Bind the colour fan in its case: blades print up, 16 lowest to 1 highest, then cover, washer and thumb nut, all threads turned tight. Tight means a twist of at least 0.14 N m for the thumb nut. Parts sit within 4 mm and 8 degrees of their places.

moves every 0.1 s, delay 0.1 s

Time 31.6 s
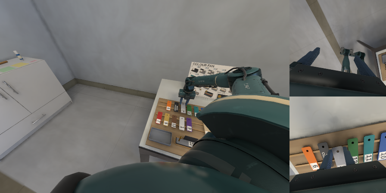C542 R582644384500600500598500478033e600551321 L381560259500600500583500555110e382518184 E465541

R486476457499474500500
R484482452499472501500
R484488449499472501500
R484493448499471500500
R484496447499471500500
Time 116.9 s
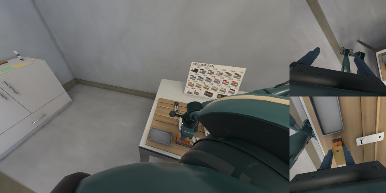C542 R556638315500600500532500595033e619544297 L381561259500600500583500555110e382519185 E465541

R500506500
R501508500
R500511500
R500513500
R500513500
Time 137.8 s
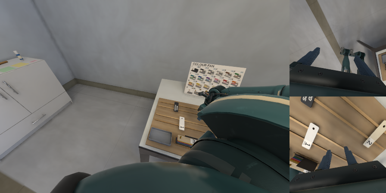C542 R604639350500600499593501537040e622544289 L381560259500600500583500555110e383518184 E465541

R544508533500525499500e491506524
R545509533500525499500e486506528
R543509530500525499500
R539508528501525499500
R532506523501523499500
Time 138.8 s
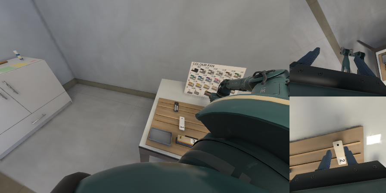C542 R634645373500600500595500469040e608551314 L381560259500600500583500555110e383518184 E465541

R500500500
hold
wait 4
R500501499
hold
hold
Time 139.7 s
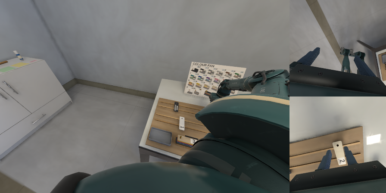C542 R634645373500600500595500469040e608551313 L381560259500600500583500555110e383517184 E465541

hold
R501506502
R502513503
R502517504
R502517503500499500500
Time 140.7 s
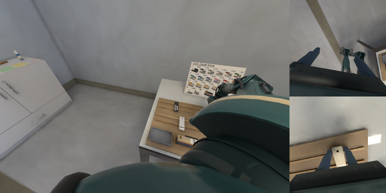C542 R635653374500600500595500469040e601559319 L381560259500600500583500555110e383518184 E465541

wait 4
R500500500500500500496
hold
hold
R500494499
R498488498
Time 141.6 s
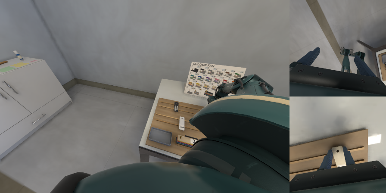C542 R635652374500600500595500470033e602557319 L381560259500600500583500555110e383517184 E465541

R490484491500496500500
R481482484500492500500
R473480478500487501500e532478461
R467477474499481501500e527481459 Le499501500
R462477470499477500500
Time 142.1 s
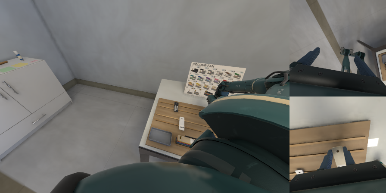C542 R624643365500600500599500488033e616546302 L381561259500600500583500555110e382518184 E465541

R459481467500475500500
R456487465500474501500
R455493463499474501500
R455497463498475501500e505493484
R455499463499475500500e503495488
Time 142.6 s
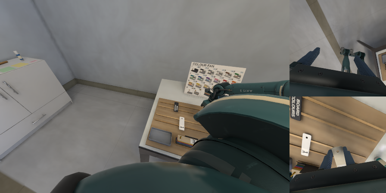C542 R601635347500600501594500535033e622539287 L381561259500600500583500555110e382518184 E465541

R455501463499475500500e502495492
R454501463499475501500e501496496
R455501463499475501500e499497502
R456502463499475500500e498500507
R458501466499475500500
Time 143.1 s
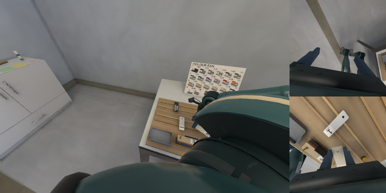C542 R576636327501600501567499574033e622537286 L381560259500600500583500555110e382518184 E465541

R462501470499475501500
R469501475499477501500
R477501480500481500500
R485500487500487500500
R491500493499493500500
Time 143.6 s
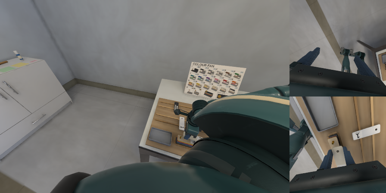C542 R561636314500600500535499594033e620539293 L381560259500600500583500555110e382518184 E465541

R496500497499497500500
hold
hold
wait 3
R496501502
R492503503
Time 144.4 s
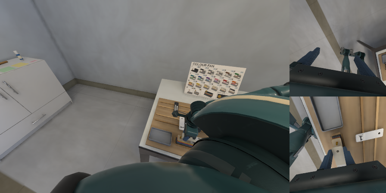C542 R560636314500600500532500595033e620540295 L381560259500600500583500555110e382518184 E465541

R492504503
R493505502
R496505501
R498505501500499500500
R500506501
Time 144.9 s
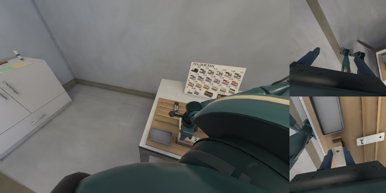C542 R556638315500600500532500595033e618542299 L381560259500600500583500555110e382518184 E465541

R500507500
R500508500
R500508500
R500510500500499500500
R500511500
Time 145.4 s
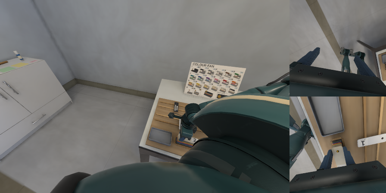C542 R556642315500600500531500595033e616544302 L381561259500600500583500555110e382518185 E465541

R501505500500499500500
hold
hold
hold
R501500500500500500510
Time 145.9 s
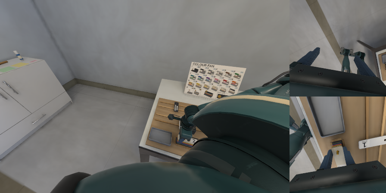C542 R556644315500600500530500595033e616544302 L381560259500600500583500555110e382518184 E465541

R501500500500500500507
hold
hold
R499498500
R500493500
R500487500
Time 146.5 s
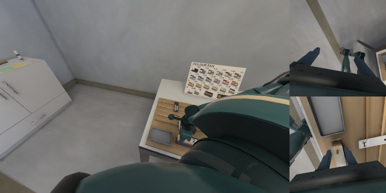C542 R556643315500600500530500595040e616543301 L381560259500600500583500555110e382518184 E465541

R500482500
R501482504500503500500
R504485512500509500500
R507490519500516500500e503501492
R509496523500523500500
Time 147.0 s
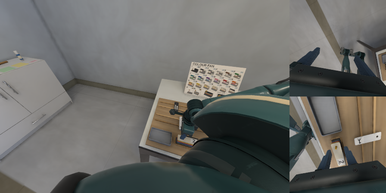C542 R558634318500600500539500592040e619541296 L381560259500600500583500555110e382518184 E465541

R510500524500528499500
R510501525500529499500
R510502525500529500500
R510504524500529500500
R510506524501529500500
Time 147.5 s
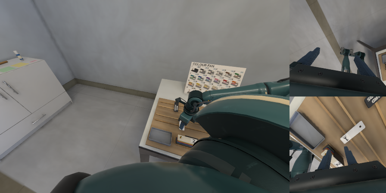C542 R563635332500600499580500560040e619542297 L381560259500600500583500555110e382518184 E465541

R509507524501528500500
R510509523500528500500
R509511522500529500500
R509512522500529499500
R509512522500528499500
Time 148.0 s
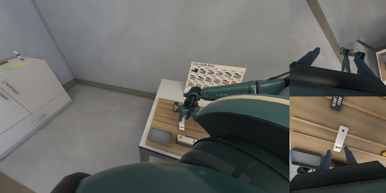C542 R568639344500600499600500509040e616544303 L381560259500600500583500555110e382518184 E465541

R508512520501525500500
R508511518501521500500
R506508514501515500500
R503505508500508500500
R502502503500503500500
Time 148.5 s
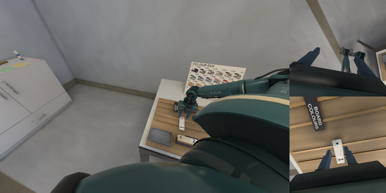C542 R572645354500600500596500471040e613546307 L381560259500600500583500555110e382518184 E465541

hold
R500500499
hold
hold
hold
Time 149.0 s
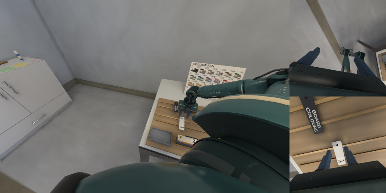C542 R572645354500600500595500469040e613546307 L381560259500600500583500555110e382518184 E465541

hold
hold
R500499501
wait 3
R500507502
R501513504
R501517504
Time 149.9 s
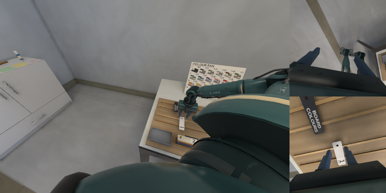C542 R572647355500600500595500469040e612547309 L381560259500600500583500555110e382518185 E465541

R501516503
R501511502
R500506501
R500502500
hold
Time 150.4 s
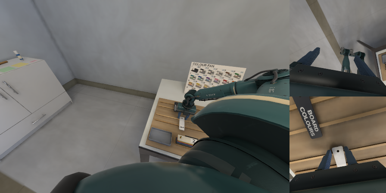C542 R572653356499600500595500469040e610549311 L381560259500600500583500555110e382518184 E465541

R501500500500500500490
R500500500
hold
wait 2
R500500500500500500496
hold
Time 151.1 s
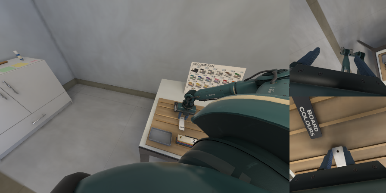C542 R573653356499600500595500469033e610549311 L381560259500600500583500555110e382518184 E465541

hold
R500494500
R500486500500499500500
R499478499500494500500
R498473497500488500500
R497474490500480500500
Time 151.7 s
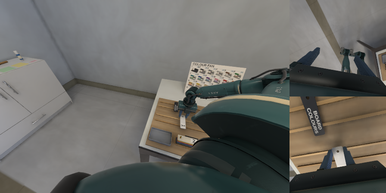C542 R572644355500600500598500478033e613546307 L381560259500600500583500555110e382518184 E465541

R495478483500474500500e511495483 Le500500500
R493484478499473500500
R492489474499472500500
R492494471500471500500
R491496470500472500500
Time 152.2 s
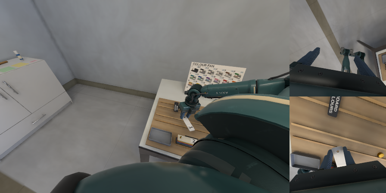C542 R569636343500600500596500530033e618543299 L381560259500600500583500555110e382518184 E465541

R491498470499472500500
R491499471499472500500
R491499471500472500500
R491500470500472500500e504498492
R491501471499472500500
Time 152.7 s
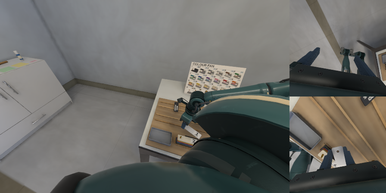C542 R564635327501600500567499575033e620541294 L381560259500600500583500555110e382518184 E465541

R491500472499473501500
R493500474499477501500
R494500479500482500500
R496501487500489500500
R498501493500495500500
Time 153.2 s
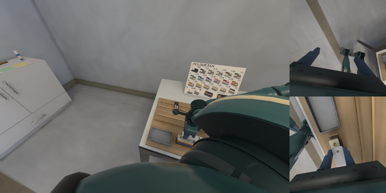C542 R560636315500600500533500594033e620539294 L381560259500600500583500555110e382518184 E465541

hold
hold
R500500500500500500500
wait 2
R496501502
R492502503
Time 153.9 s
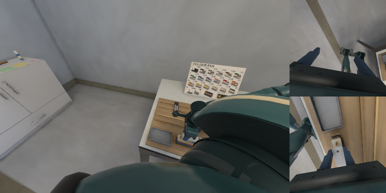C542 R559636314500600500532500595033e620540294 L381560259500600500583500555110e382518185 E465541

R491504503
R493505502500499500500
R496505501
R498505501
R499506500
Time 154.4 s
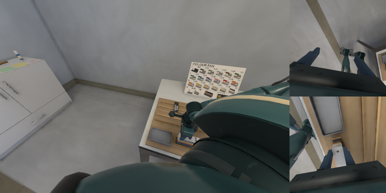C542 R556638315500600500531500595033e618542299 L381560259500600500583500555110e382518184 E465541

R500507500
R500507500
R500507500
R500508500500499500500
R501509500
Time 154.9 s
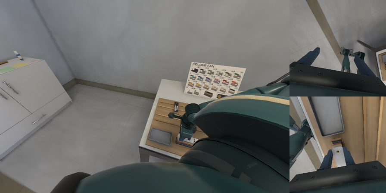C542 R556642315500600500531500595033e617544301 L381560259500600500583500555110e382518184 E465541

hold
hold
hold
hold
R501500499500500500510
R501500499500500500507
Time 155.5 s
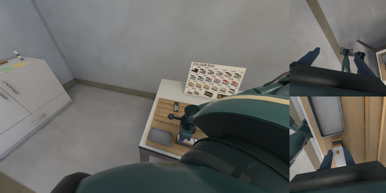C542 R556643315500600500530500595033e616544302 L381560259500600500583500555110e382518184 E465541

R500500500
hold
R500496501
R500485500
R501477505500501500500
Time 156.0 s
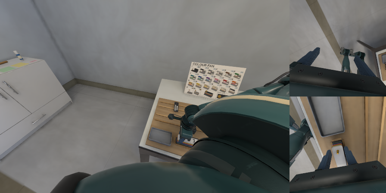C542 R556641315500600500530500595040e617543300 L381560259500600500583500555110e382518184 E465541

R503480519500507499500
R506487534500514499500
R509495545500522500500
R510501549500527500500
R510505551500528500500
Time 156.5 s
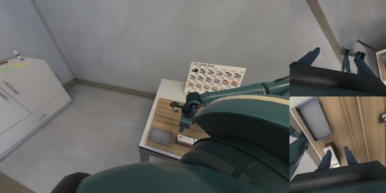C542 R559634331500600500554500584040e617543300 L381560259500600500583500555110e382518184 E465541

R510506552500528500500
R511508552500529500500
R510509551501529500500
R510510551501529499500
R510510551501529499500
